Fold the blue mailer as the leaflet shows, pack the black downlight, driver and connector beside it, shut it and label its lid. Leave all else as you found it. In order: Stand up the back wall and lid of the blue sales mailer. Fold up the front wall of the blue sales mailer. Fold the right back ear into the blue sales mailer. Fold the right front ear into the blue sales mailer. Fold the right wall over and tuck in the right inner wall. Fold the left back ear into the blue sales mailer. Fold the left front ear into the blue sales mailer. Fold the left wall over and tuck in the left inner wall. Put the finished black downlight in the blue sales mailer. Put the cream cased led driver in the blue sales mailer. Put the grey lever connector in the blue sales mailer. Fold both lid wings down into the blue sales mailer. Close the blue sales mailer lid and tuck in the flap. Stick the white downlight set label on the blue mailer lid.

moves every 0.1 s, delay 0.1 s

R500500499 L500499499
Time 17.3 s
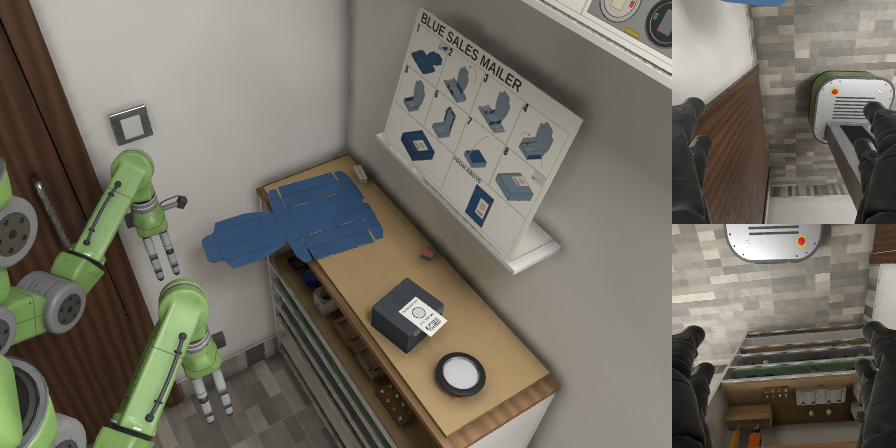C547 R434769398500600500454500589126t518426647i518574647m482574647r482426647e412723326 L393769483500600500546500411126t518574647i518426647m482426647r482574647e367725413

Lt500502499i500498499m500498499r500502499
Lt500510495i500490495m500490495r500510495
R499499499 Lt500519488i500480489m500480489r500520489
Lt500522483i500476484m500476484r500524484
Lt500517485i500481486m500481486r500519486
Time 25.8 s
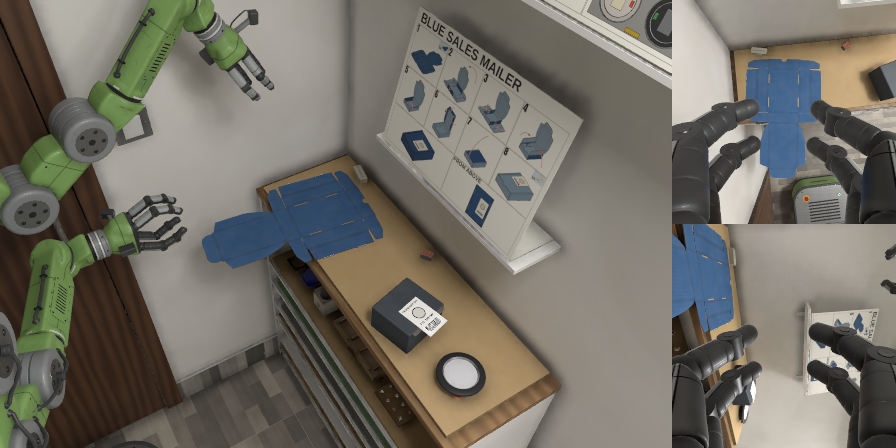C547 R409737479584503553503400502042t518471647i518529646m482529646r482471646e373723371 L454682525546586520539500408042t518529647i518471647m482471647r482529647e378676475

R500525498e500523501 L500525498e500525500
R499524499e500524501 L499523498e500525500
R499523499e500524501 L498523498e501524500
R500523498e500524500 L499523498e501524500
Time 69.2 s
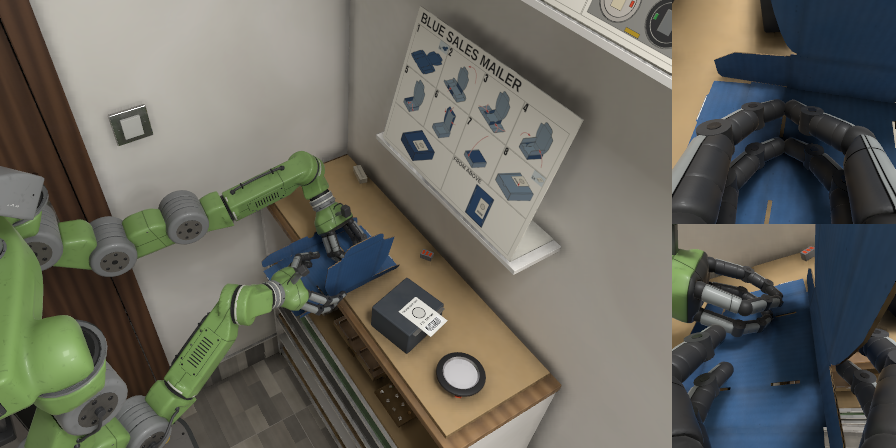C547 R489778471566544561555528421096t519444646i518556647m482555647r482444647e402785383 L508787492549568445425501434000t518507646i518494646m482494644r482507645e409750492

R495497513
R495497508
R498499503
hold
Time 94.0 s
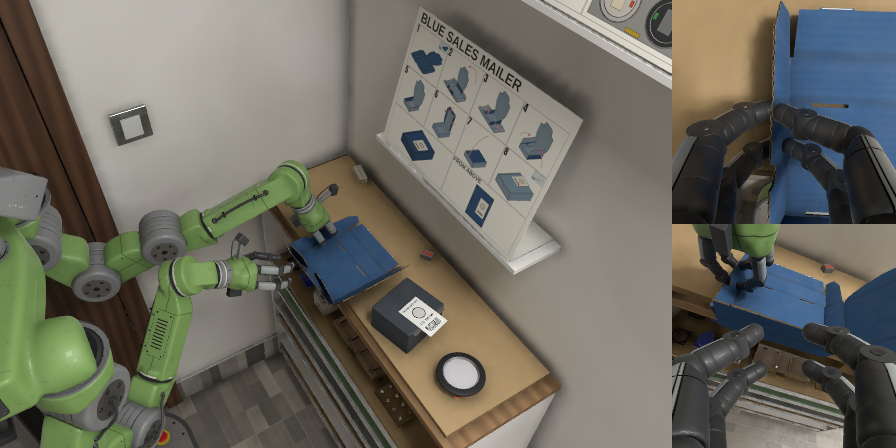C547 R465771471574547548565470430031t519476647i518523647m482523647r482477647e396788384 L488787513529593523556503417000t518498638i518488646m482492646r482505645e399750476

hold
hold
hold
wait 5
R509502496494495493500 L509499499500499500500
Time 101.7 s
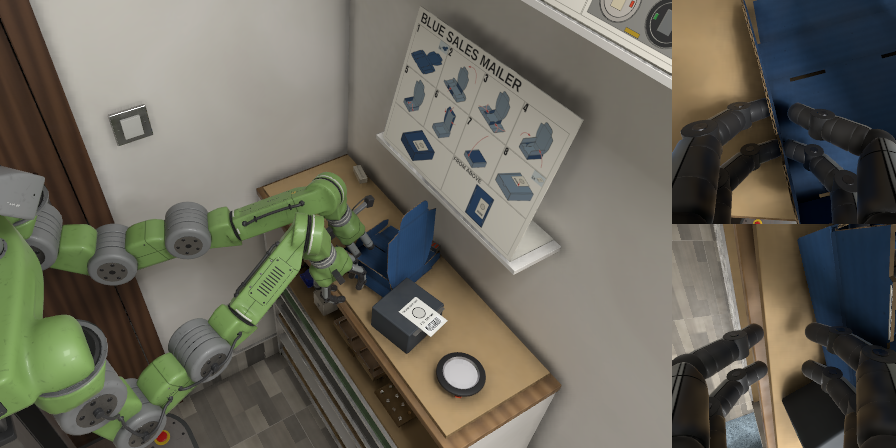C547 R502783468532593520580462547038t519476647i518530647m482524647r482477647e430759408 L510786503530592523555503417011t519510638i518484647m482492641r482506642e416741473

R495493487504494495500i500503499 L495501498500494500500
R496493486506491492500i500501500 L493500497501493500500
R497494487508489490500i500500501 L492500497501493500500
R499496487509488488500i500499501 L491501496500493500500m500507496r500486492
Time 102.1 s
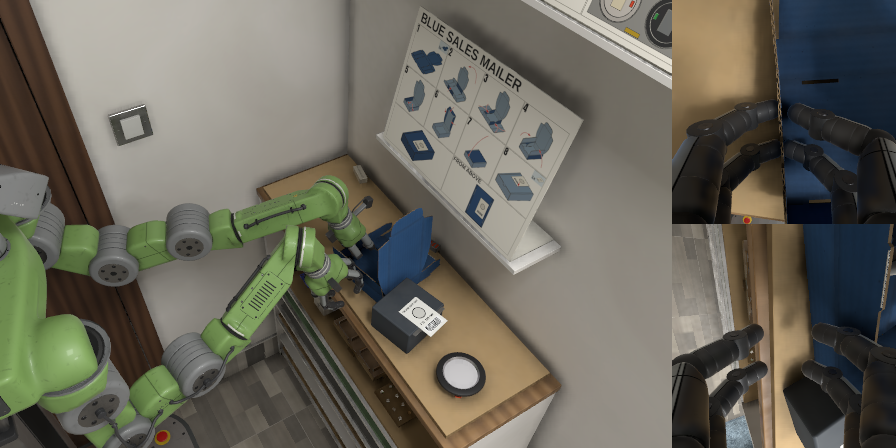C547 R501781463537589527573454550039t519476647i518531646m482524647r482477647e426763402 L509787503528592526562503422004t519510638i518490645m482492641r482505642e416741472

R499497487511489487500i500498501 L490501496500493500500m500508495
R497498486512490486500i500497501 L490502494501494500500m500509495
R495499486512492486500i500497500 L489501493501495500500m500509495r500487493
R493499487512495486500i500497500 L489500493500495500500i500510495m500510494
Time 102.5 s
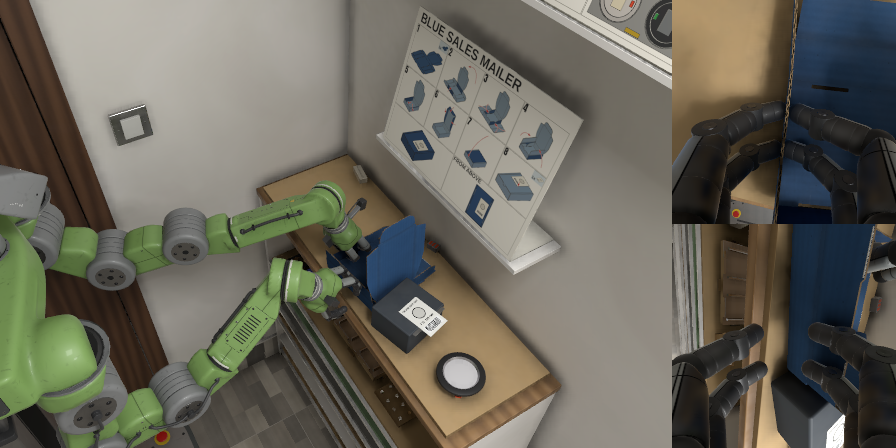C547 R500779458548573549552432551036t519476647i518528647m482523647r482477647e416778389 L505788500525592529571503429000t519510638i518495643m482492640r482505641e413744469

R491499489511497487500i500497500 L489500493500496500500t500498499
R492500491509498491500e485513489 L490500493500497500500e496509496
R494501494506499494500i500498500 L491500493
R496500497 Lt500498499i500510495
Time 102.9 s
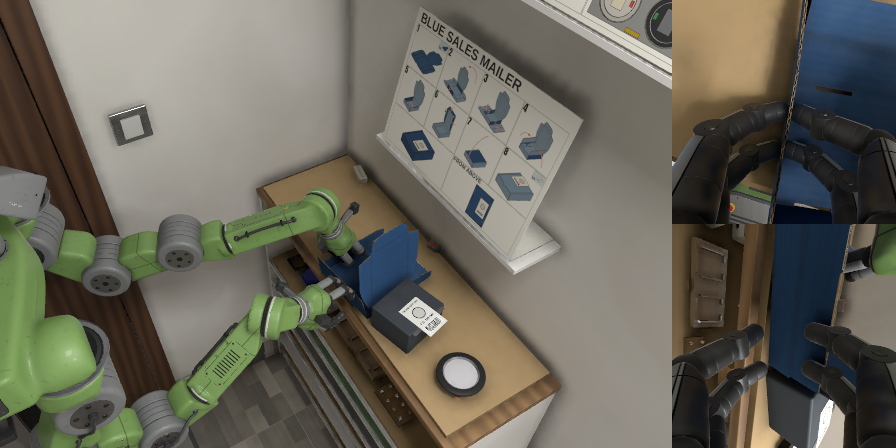C547 R498779454555558560539418542032t519476647i518524647m482523647r482477647e407785382 L501788497524592531574503433000t519511638i518497642m482492640r482505641e411747467

Lt500497499i500512494
Lt500496498i500513493r500488493
Lt500495497i500514492
Lt500494496m500509494
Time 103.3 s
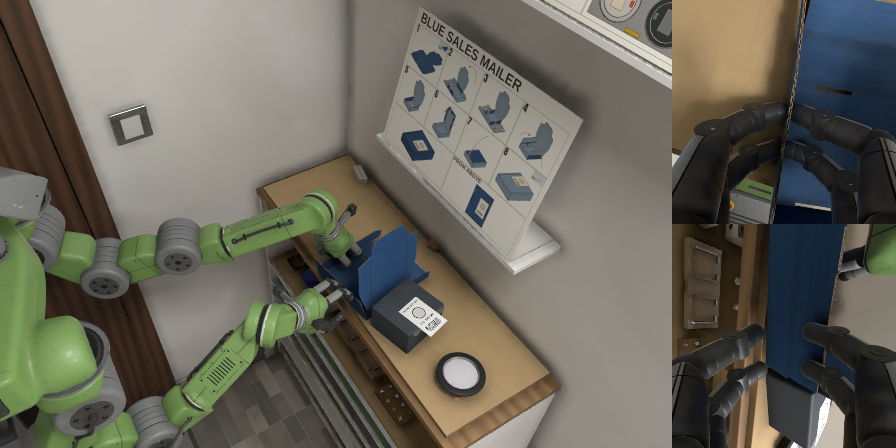C547 R497779453556556561538417541032t519476647i518524647m482523647r482477647e407786382 L501788497524592531575503433000t519510638i518497642m482492640r482505641e411747467

L498499499t500493496
hold
R498499501
hold
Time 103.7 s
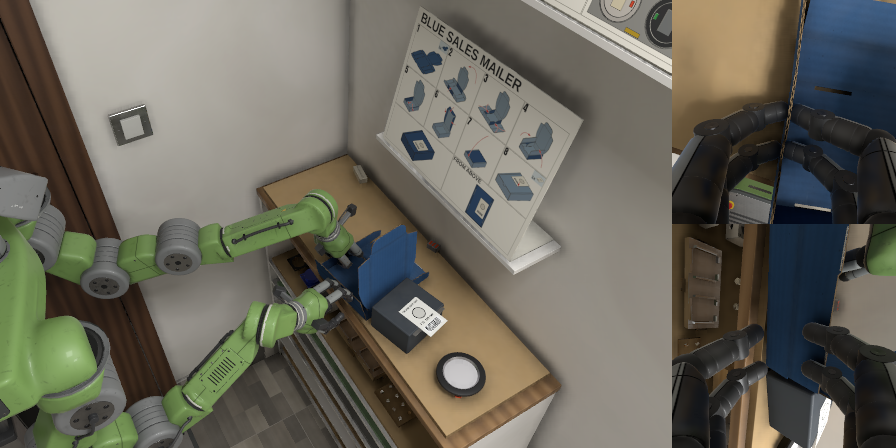C547 R497779453556556561538417541032t519476647i518524647m482523647r482477647e407786382 L501788496524592531575503433000t519510638i518497642m482491639r482505640e411747467

hold
hold
R496499502500502500500 L498500501498500498500
R493499504500505500500 L497500503496500496500
R490499506499506500500 L496500504494500495500
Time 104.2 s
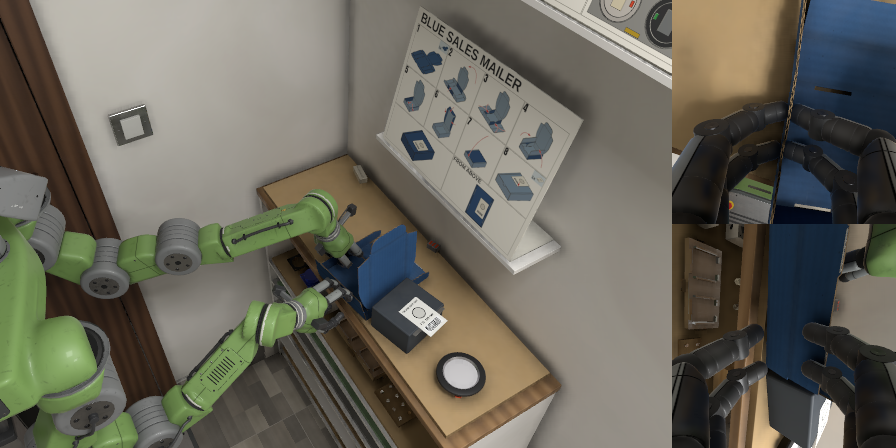C547 R497779454557556561538417540032t519476647i518524647m482523647r482477647e406786382 L501788497525592530575502433000t519510638i518497642m482491639r482504640e410748467

R490498506499506501500 L496499503494500495500
R491497506499506501500 L496500503494500496500
R492498505500505500500 L496500503495501496500
R494499503500503500500 L497499502496501497500
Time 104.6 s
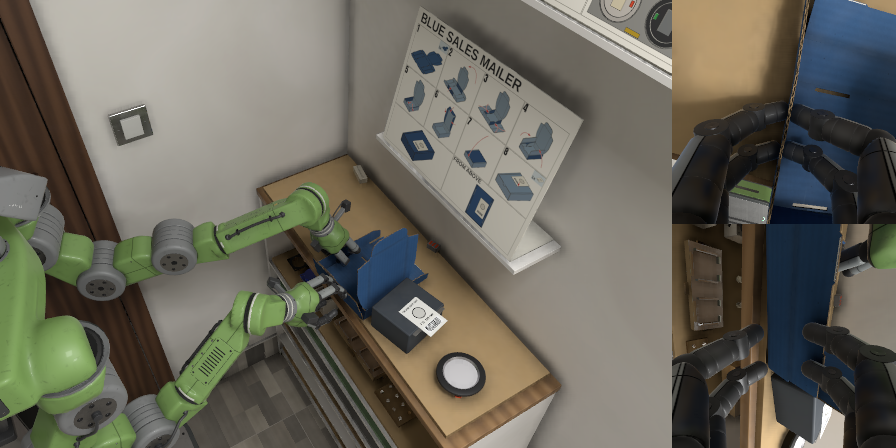C547 R493778456562557554543418538032t519476647i518524647m482523647r482477647e404786383 L499788498531592522574490434000t518510638i518497642m482491639r482504640e406751470

hold
L499499500
R499500500
hold
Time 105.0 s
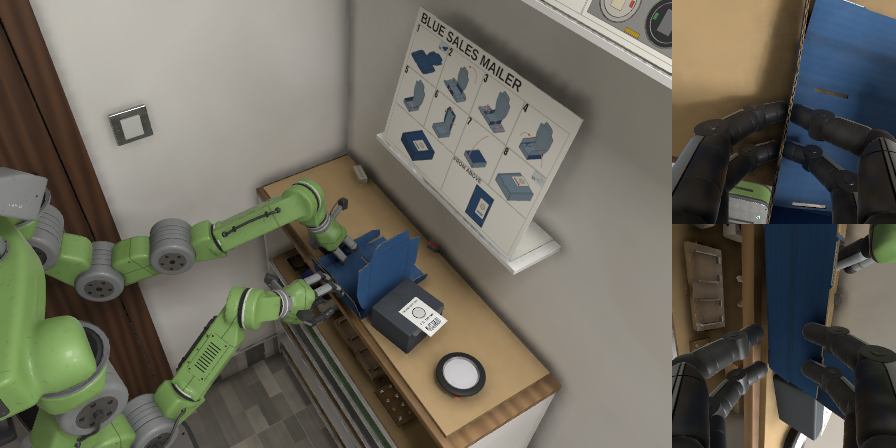C547 R492778457563557553543418537032t519476647i518524647m482523647r482477647e404786383 L499788498533592519574487434000t518510638i518497642m482491639r482504640e405752471

hold
R503498504501501499500
R507497507502503498500 L499499499
R508497509502503497500 L500500498
R507497507501502497500
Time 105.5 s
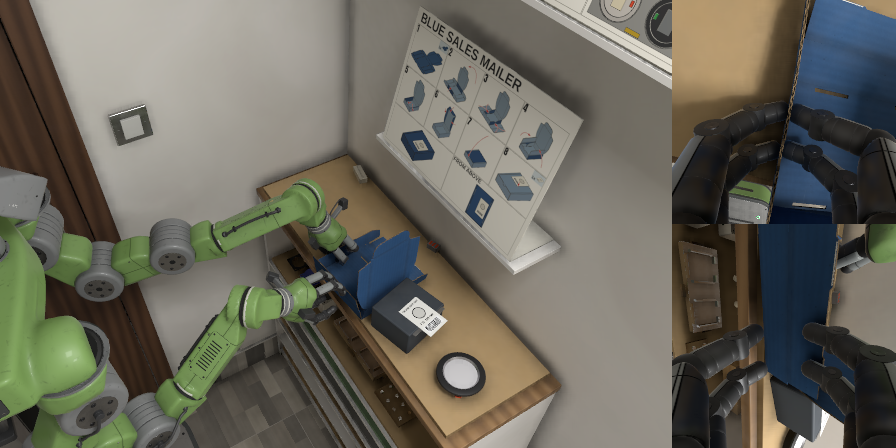C547 R495778459565555553543417534032t519476647i518524647m482523647r482477647e405786384 L499788498533592519574487434000t518510638i518497642m482491639r482504640e406752471

R507498506501501498500 L500499498
R507498506 L500499498
R507500505500500500500 L500499498
R507500505499500501500 L500499498
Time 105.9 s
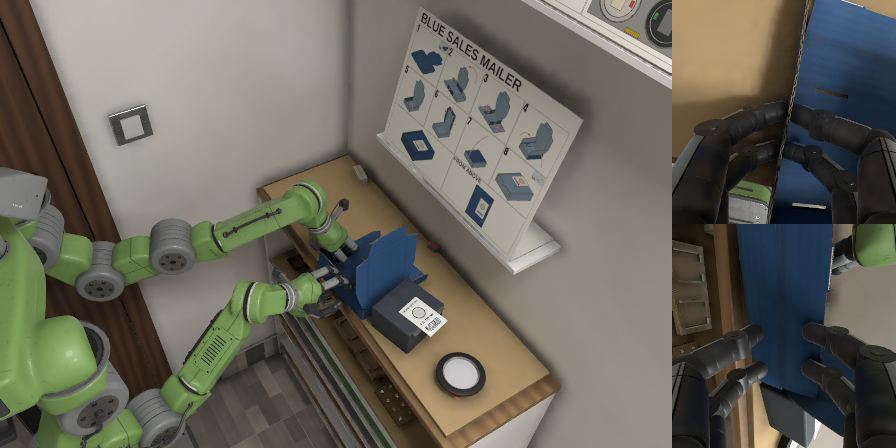C547 R498777462567553552542415533031t519476647i518523647m482523647r482477647e408786386 L500789497533592519574487434000t519510638i518497642m482491639r482504640e406752470

R508502506497500503500i500501500 L500499499
R508502507497500504500
R505501505498500503500
Ri500502500
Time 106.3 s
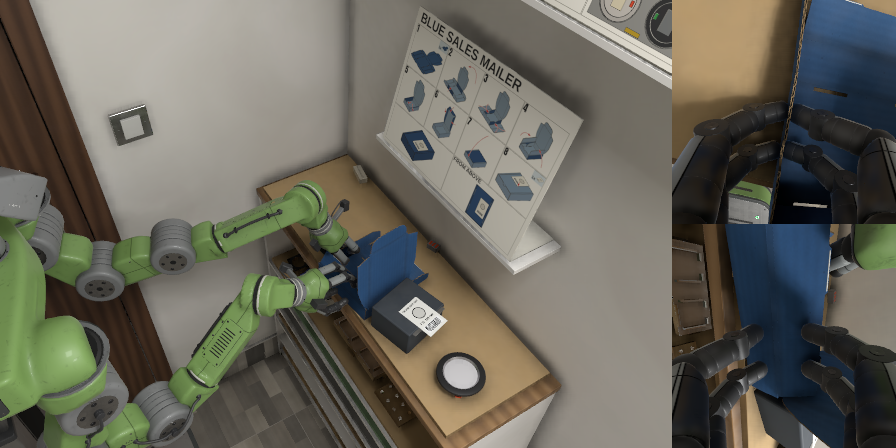C547 R501778464564557551545418536030t519476647i518522646m482523647r482477647e412783390 L500789497533592519574487434000t519510638i518497642m482491639r482504640e406752470

hold
Ri500503501
Ri500503501
R500500501499500502500i500504501 L499499499500500500500
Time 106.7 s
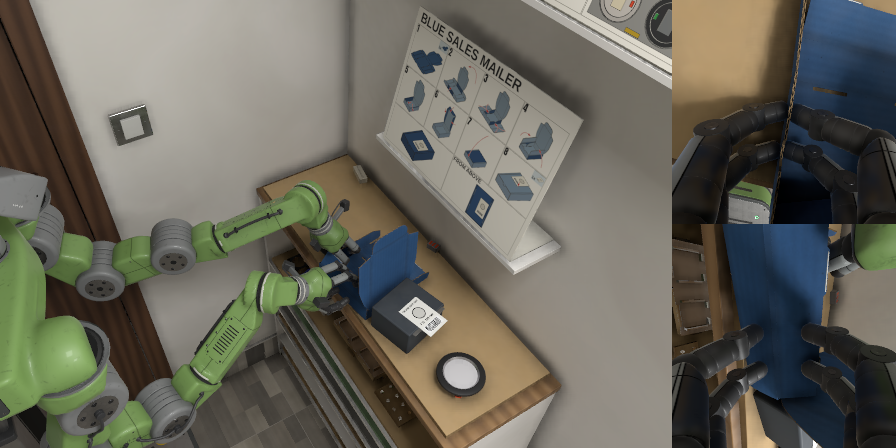C547 R501778464564558550546418536030t519476647i518522646m482523647r482477647e412783390 L500789497533592519574487434000t519510638i518497642m482491639r482504640e406751470

R504501501494499507500m500501500e515489512
R507501501489498513500e528480519
R508502502487498517500i500504502
R507504502486499518500
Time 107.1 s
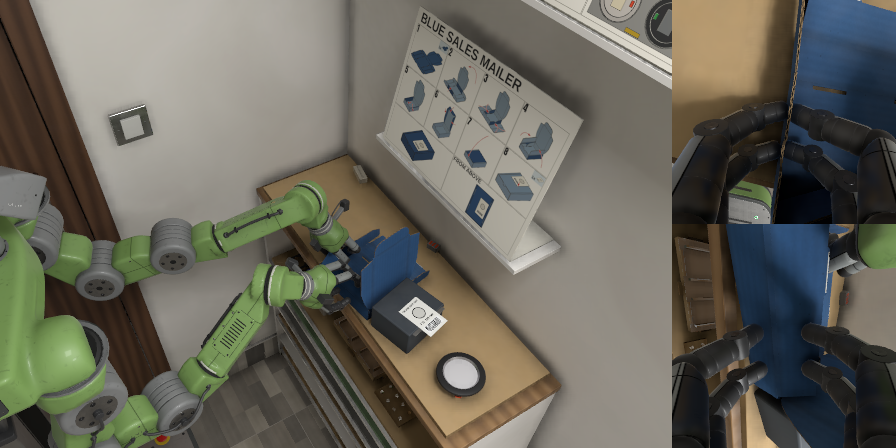C547 R503778464556569546554428544030t519476647i518522645m482523646r482477647e420776396 L500788497533592519574487434000t518510637i518497642m482491639r482505641e406751470

R507507502485500518500i500506503 Lt500500501
R507509502485500518500
R505510502486500517500i500506502 Lt500500501i500515491m500509494
R503510501487500515500 Lt500497499
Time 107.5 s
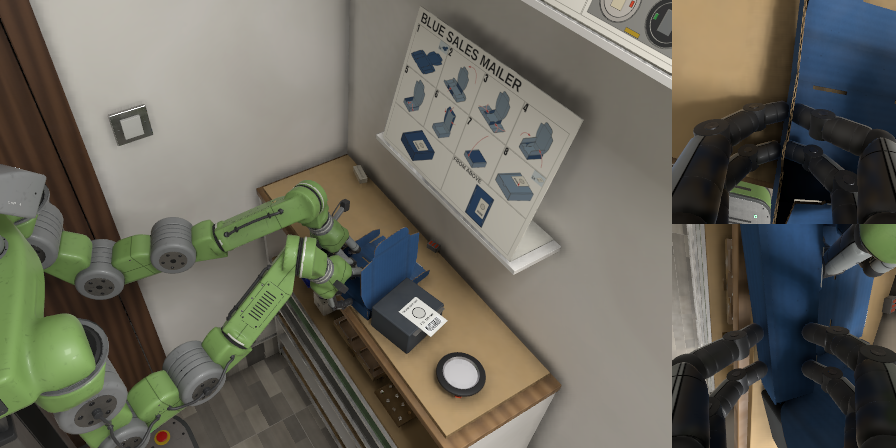C547 R505781465538587532566450555032t519476647i518524647m482524646r482477647e429765403 L500789497533593519575487435000t518511639i518498642m482491639r482505641e406751470

R500506501492500510500 Lt500494498r500488493
R499501500i500497499m500499500 Lt500491496r500487492
Ri500496499 Lt500489494
Rm500498500
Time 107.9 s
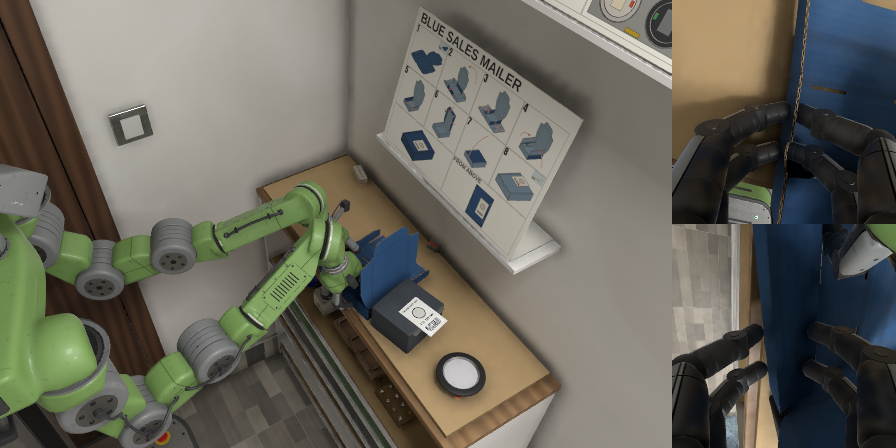C547 R506784465525594521573467561035t519476647i518527648m482525647r482477647e435756407 L500789497533592519574487434000t518512640i518498641m482492638r482505641e406751470

Lt500499499
Ri500497499 Lt500498498i500515491
Rm500498500 Lt500496497m500509494
Lt500493496
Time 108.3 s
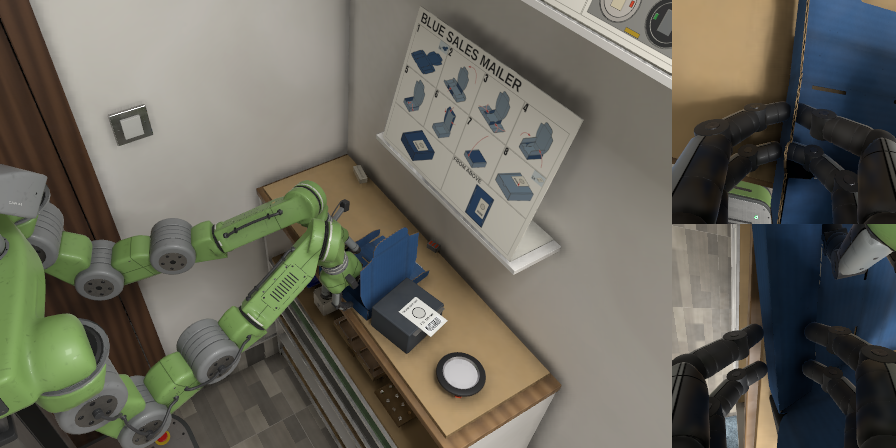C547 R505784465525594522572467560033t519476647i518525647m482524647r482477647e435756407 L500789497533592519574487434000t518512639i518499641m482492638r482505640e406751470

L498499500t500490495i500514491r500488492
R499501500499500500500t500503500i500499500m500499500r500503500 Lt500488494
R499504500498499502500t500505500i500500501r500505500 Lt500486493i500515491
R499508501496498504500t500505500i500501500m500501500r500505500
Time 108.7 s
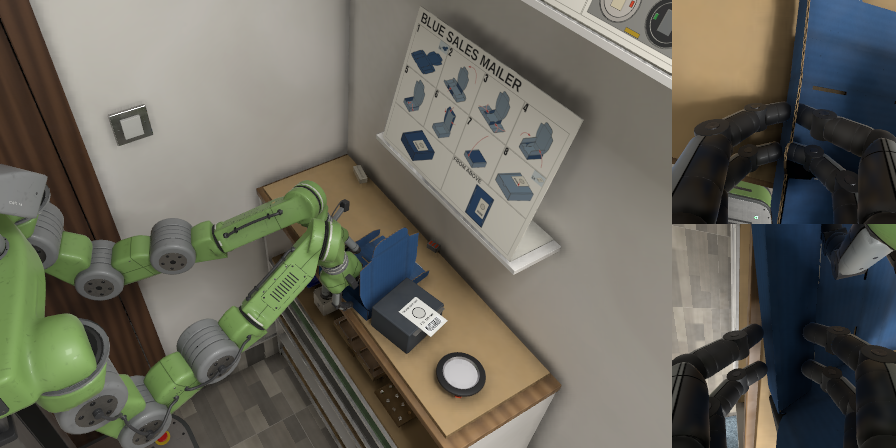C547 R506784465525595521572467561030t519478647i518524646m482523647r482478647e435756408 L500789497533592519574487434000t518511638i518498641m482492637r482505640e406751470

R499509500495499506500t500505500m500501500r500505500 Lt500499500
R498507499495500506500t499500500r500502500 Lt500499500
R497505498495500506500t500505498i500489497m500489497r500508497 Lt500497499m500509494
R497504498495500506500t500505498r500508497 Lt501494497r500488492
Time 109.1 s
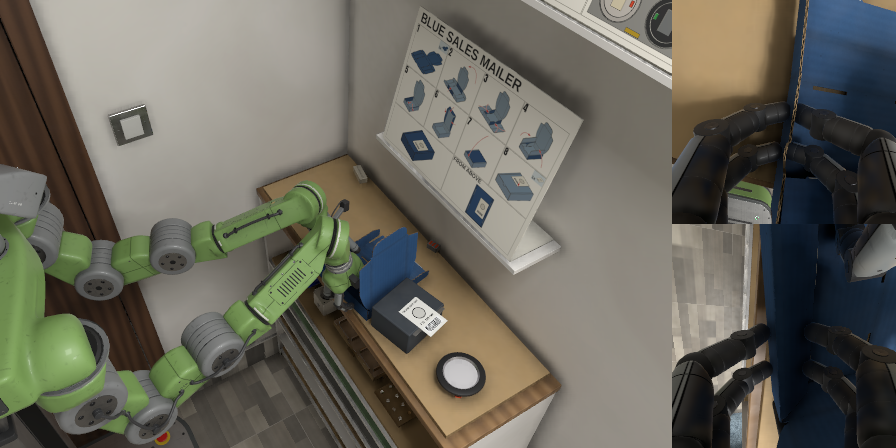C547 R505787465518597516574476563027t519482647i518525646m482524647r482482647e437753410 L500789497533592519574487434000t518512639i518499641m482492637r482505640e406751470

R497502498496500505500i500490498 Lt501491495
R497499498497500503500t500503499 Lt500489493i500515490
Rt500503499i500494498m500494498r500506498 Lt500487491
R498499499t500504499i500491498m500491498r500507498
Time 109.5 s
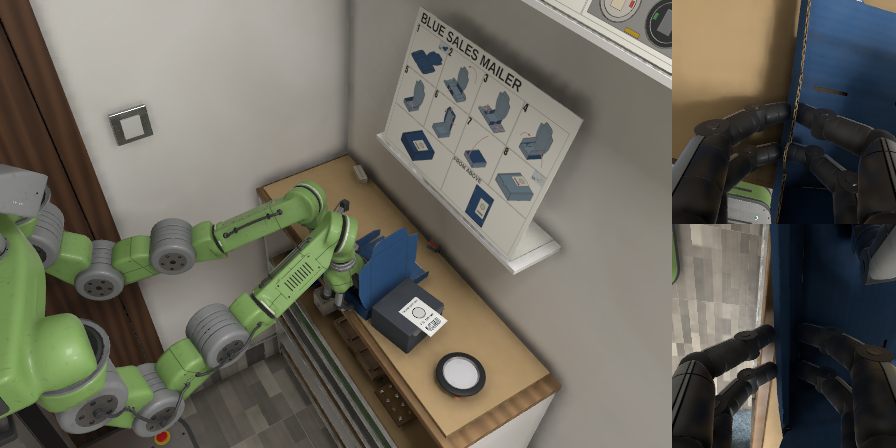C547 R504788464512599510575485565015t518487645i518518645m482517645r482487644e439749412 L500789497533592519574487434000t519512639i518499641m482492637r482505639e406751470

Rt500505499i500490497m500490497r500509497
Rt500505499i500489497m500490497r500510497
Rt500506498i500489496m500489496r500511496 Lt499498501
Rt500507497i500488495m500488495r500512495 Lt499495498m500509494
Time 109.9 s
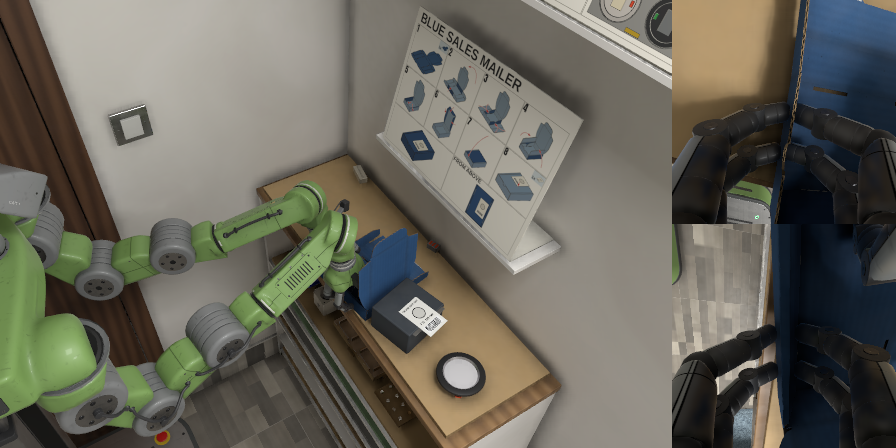C547 R504788464511599509575485565012t518488645i518516645m482515645r482488645e439749412 L500789497533592519574487434000t519511638i518498640m482492636r482505638e406751470

Ri500486495m500487495r500514494 Lt499488492r500488492
Rt500508496i500485494m500486494r500515493 Lt499488492
Rt500509496i500485494m500485494r500516493 Lt500487492
Rt500510495i500484493m500484493r500517492 Lt501486491i500515490
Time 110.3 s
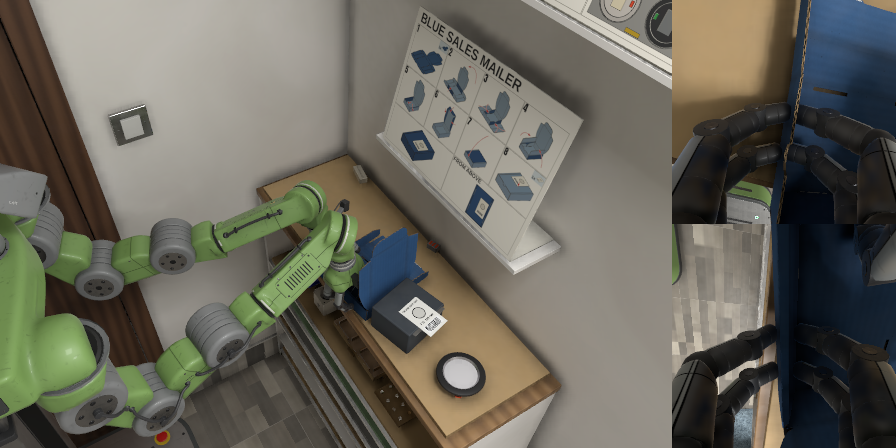C547 R504788464511599509575485564010t518489645i518515645m482514645r482489644e439749412 L500789497533592519574487434000t517511638i518499640m482492636r482505638e406751470

Ri500483492m500483492r500518491
Rt500511495i500482492m500482492r500519491
Rt500512494i500481491m500481491r500520490
Rt500513494i500480491m500480491r500521490
Ri500478490m500478490r500522489
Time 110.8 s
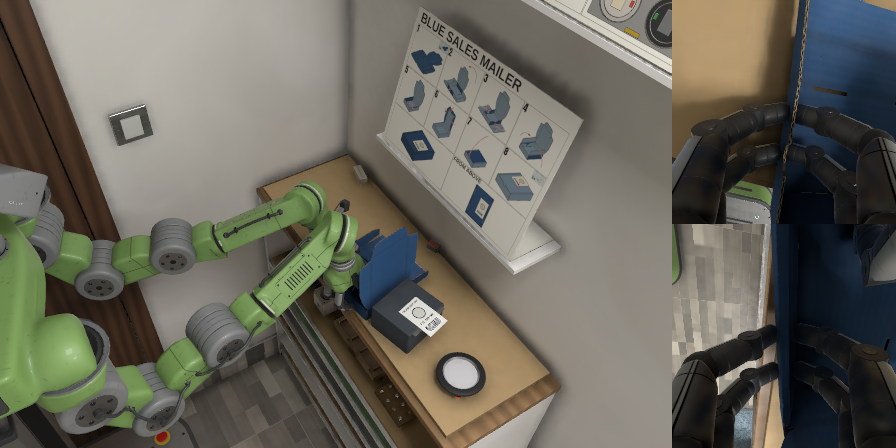C547 R504788464511599509575485565009t518489644i518514645m482514645r482489644e439749412 L500789497533592519574487434000t518511638i518498639m482492635r482505638e406751470

Rt500514493i500477489m500477489r500523488
Rt500515492m500476488r500524487
Rt500516492i500477488r500525486
hold
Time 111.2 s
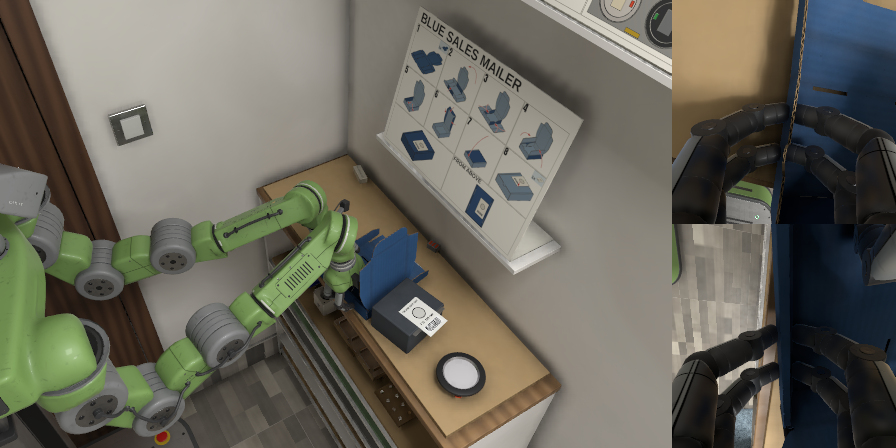C547 R504788464511599509575485565005t518490644i518511644m482511644r482491644e439749412 L500789497533592519574487434000t519510637i518498639m482492635r482505638e406751470

Rt500515492i500481490m500479489r500524486
Ri500480489m500478488r500525485
Rt500515495i500484492m500484492r500517491
Rt500516494i500484491m500483491
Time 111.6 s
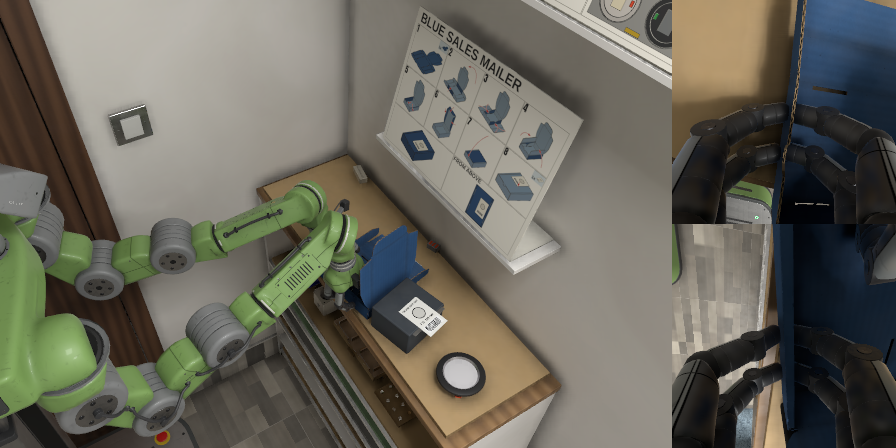C547 R504788464511599509575485565001t518492643i518509643m482509643r482493643e439749412 L500789497533592519574487434000t519510637i518498639m482492635r482505638e406751470

hold
Ri500483491
R499499500500500500500r500516491
hold
hold
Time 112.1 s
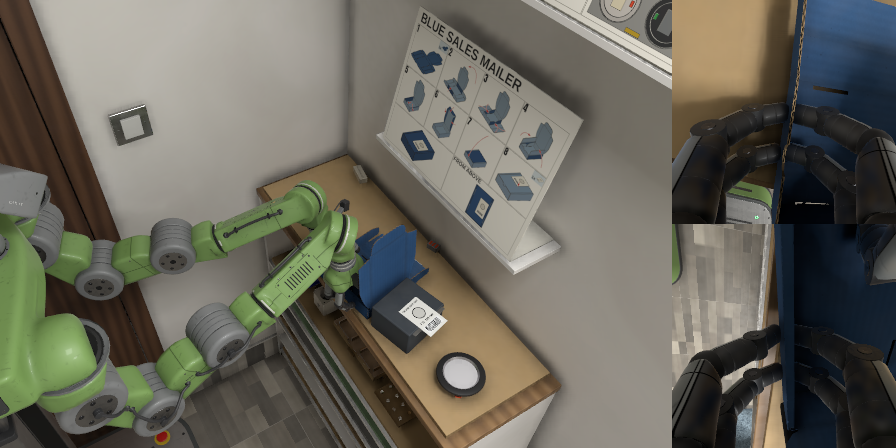C547 R504788464511599509575486565001t518493645i518510643m482510643r482493643e440749412 L500789497533592519574487434000t519510637i518497639m482492635r482505638e406751470

hold
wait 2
Lt500527510i500502502m500498507r500500504
Lt500527511i500518492m500514500r500485495
Lt500510507i500528481m500526489r500471483
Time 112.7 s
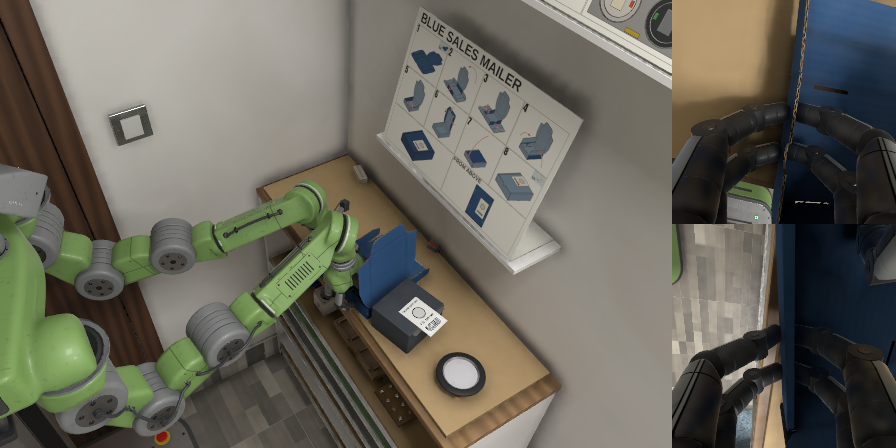C547 R504788464511599509575486565001t518493645i518510643m482510643r482493643e440748412 L500789497533592519574487434007t519521643i518498641m482491639r482506640e406751470

Lt500492499i500528479m500527484r500470480
Lt500487496r500469479
Lt500517502i500475507m500483507r500514505
L499498498t500500501i500469508m500479508r500517506
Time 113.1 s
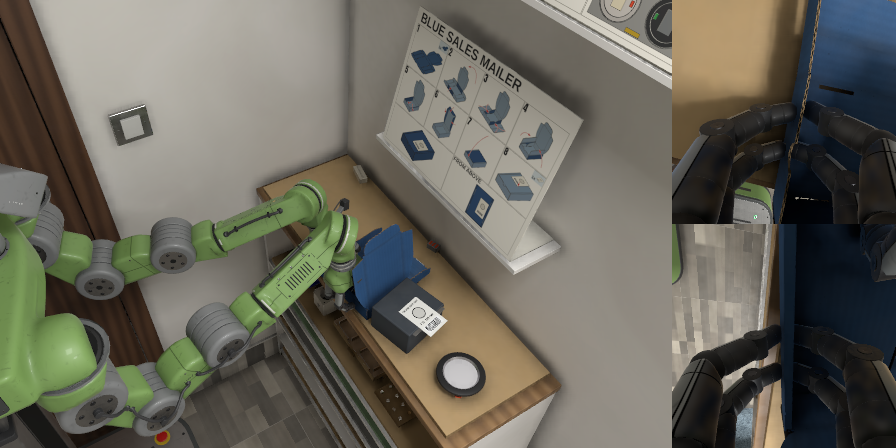C547 R504788464511599509575486565001t518493645i518510643m482509643r482492643e440749412 L500788498533592519575487435007t519524646i518501640m482494641r482508642e406751470

L498494498501501500500t500496501i500466508m500476508r500520506
R499499500 L498488501i500487503m500489503r500516504
L497485502500501499500i500501500m500499500r500507501
R498499501e502502502 L496481504499503496500i500507499m500505499r500497499
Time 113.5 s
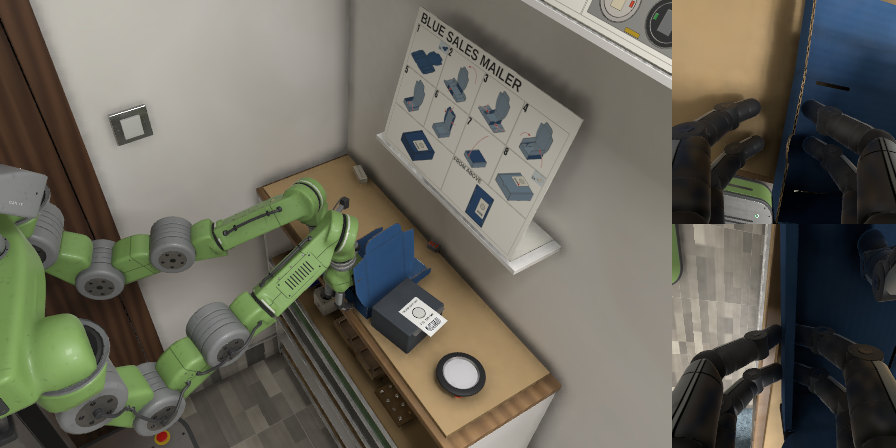C547 R504788464511599509575486565001t518494645i518510644m482509643r482492643e440748412 L500786497533592519574487434032t519521647i518473647m482474648r482527648e406750470

R497499502e503502503 L493480507499506493500r500494499e497501504
R496499505500501501500 L490479510498510489500m500503499r500494499
R495498507 L488480513497514484500
R493499508500502501500 L486485515497518481500
